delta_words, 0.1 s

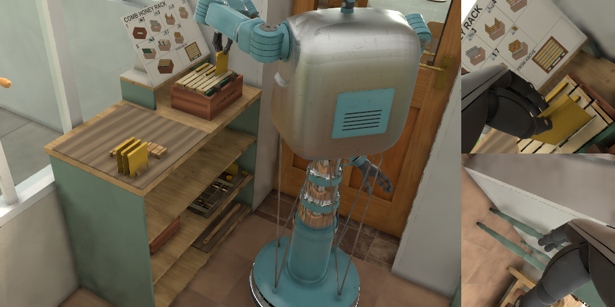R 636 1211 1449, 26 52 -81, 85 27 45, 96, tips 15 -12 123, 21 106 124, 4 106 125. L -9 792 1845, -6 100 -5, 85 2 -53, 6, tips 14 -36 125, 23 -58 126, 7 -58 125. Base. Camera 1822, 2 58 81, 100 -3 0

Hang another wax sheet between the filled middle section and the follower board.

R right 0 L down 4 tipaway 0 close 6t500489497i499506498m499506497 B500500500
